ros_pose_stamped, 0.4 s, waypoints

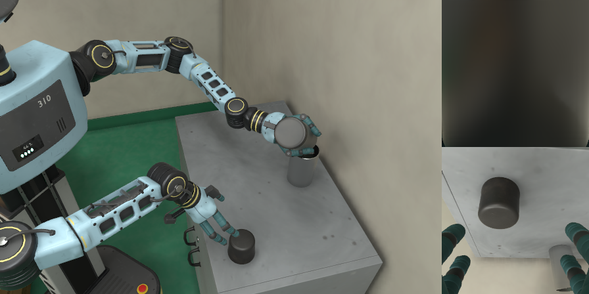R 533 137 140, 35 41 -84, -76 65 0, 96, tips 18 -56 131, 19 56 131, -19 56 131, -19 -57 131. L 656 384 267, 100 0 0, 0 67 74, 32, tips 19 24 128, 19 -24 129, -19 -25 129, -19 24 129. Camera 819 -330 913, -38 62 -69, 85 52 0
right_pose: {position: {x: 0.5333, y: 0.1374, z: 0.1402}, orientation: {x: -0.399, y: 0.873, z: 0.118, w: 0.256}}
right_gripper: {position: 0.0964}
right_thumb: {thumb_x: 0.0184, thumb_y: -0.0562, thumb_z: 0.1308}
right_index: {index_x: 0.0186, index_y: 0.0564, index_z: 0.1313}
right_middle: {middle_x: -0.0186, middle_y: 0.0559, middle_z: 0.1309}
right_ring: {ring_x: -0.0186, ring_y: -0.0566, ring_z: 0.1313}
left_pose: {position: {x: 0.6555, y: 0.3836, z: 0.2674}, orientation: {x: 0.287, y: 0.648, z: 0.285, w: 0.645}}
left_gripper: {position: 0.0318}
left_thumb: {thumb_x: 0.0186, thumb_y: 0.0237, thumb_z: 0.1283}
left_index: {index_x: 0.0186, index_y: -0.0243, index_z: 0.1286}
left_middle: {middle_x: -0.0186, middle_y: -0.0251, middle_z: 0.1288}
left_ring: {ring_x: -0.0186, ring_y: 0.0245, ring_z: 0.1287}

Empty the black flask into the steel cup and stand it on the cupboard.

right_pose: {position: {x: 0.5331, y: 0.1373, z: 0.1403}, orientation: {x: -0.399, y: 0.873, z: 0.118, w: 0.256}}
right_gripper: {position: 0.0969}
right_thumb: {thumb_x: 0.0184, thumb_y: -0.0571, thumb_z: 0.1311}
right_index: {index_x: 0.0186, index_y: 0.0564, index_z: 0.1308}
right_middle: {middle_x: -0.0186, middle_y: 0.0566, middle_z: 0.1305}
right_ring: {ring_x: -0.0186, ring_y: -0.0565, ring_z: 0.1315}
left_pose: {position: {x: 0.6552, y: 0.3779, z: 0.2637}, orientation: {x: 0.301, y: 0.643, z: 0.299, w: 0.638}}
left_gripper: {position: 0.0171}
left_thumb: {thumb_x: 0.0185, thumb_y: 0.0026, thumb_z: 0.1212}
left_index: {index_x: 0.0186, index_y: 0.0099, index_z: 0.1129}
left_middle: {middle_x: -0.0186, middle_y: 0.0094, middle_z: 0.1130}
left_ring: {ring_x: -0.0186, ring_y: -0.0097, ring_z: 0.1131}
